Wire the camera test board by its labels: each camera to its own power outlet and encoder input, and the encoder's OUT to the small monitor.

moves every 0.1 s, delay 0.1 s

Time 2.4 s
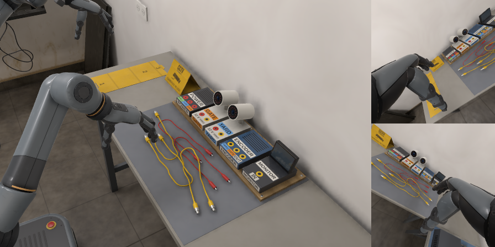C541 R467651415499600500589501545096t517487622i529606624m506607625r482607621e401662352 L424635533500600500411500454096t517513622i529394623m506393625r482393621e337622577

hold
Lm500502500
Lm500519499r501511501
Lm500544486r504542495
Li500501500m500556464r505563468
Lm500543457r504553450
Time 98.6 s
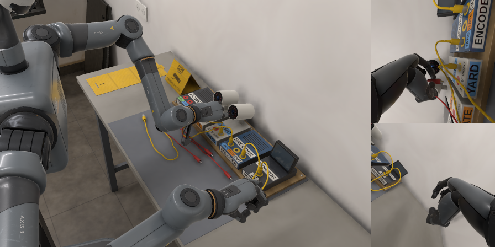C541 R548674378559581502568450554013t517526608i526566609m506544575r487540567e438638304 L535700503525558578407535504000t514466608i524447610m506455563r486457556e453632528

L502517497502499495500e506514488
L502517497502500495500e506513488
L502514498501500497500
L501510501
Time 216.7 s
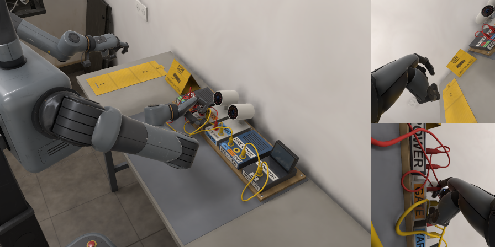C541 R528711512588545482538457582014t518526608i526569608m506544575r487540567e501666419 L436677570530581550420550467012t518474607i526434609m506456575r487459566e322611533

R500497500i500498501
R499493500i500498500
R496489501i500498500
R492485502
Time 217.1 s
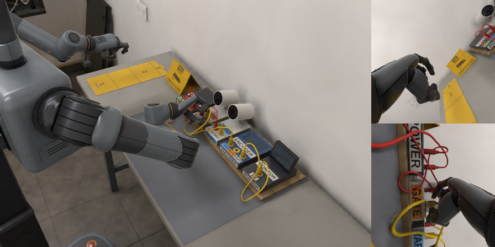C541 R527710512587545482538458582012t518527608i526566609m506544575r487540567e501666419 L436678570530581550420550467012t518474607i526434609m506456575r487459566e322611533

R485483503
R477484504
R469489504501501502500i500501500e495502509
R465493503504502506500
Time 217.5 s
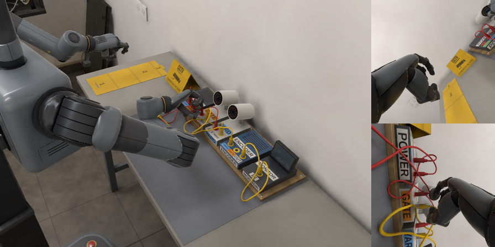C541 R520703513587545482539458582012t518527608i526566609m506544575r487540567e501665420 L436678570530581550420550467012t518474607i526434609m506456575r487459566e322611533

R465497503507503512500
R468500503510504518500
R474502504514506524500
R479504505517507529500e490514492
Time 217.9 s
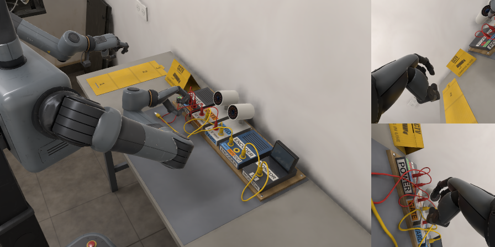C541 R505703514575565485551458575012t518527608i526566609m506544575r487540567e497669422 L436678570530581550420550467012t518474607i526434609m506456575r487459566e322611533

R482505505519507532500e491514489
R482505506519507532500e490516486
R482506506519507532500e487517484
R482506506519507532500e486517482
